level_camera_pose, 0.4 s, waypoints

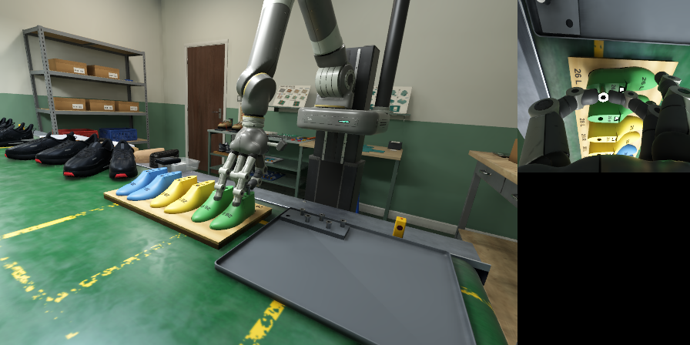R -17 225 659, -2 100 -4, -52 -5 -85, 12, tips 0 -19 158, 30 94 176, 0 15 159, -30 94 176. Base. Camera 317, 2 26 97, 100 -7 0
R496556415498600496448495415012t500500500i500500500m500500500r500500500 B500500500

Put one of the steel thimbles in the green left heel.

R496557415497600496448495415000t500506497m500490495r500501500
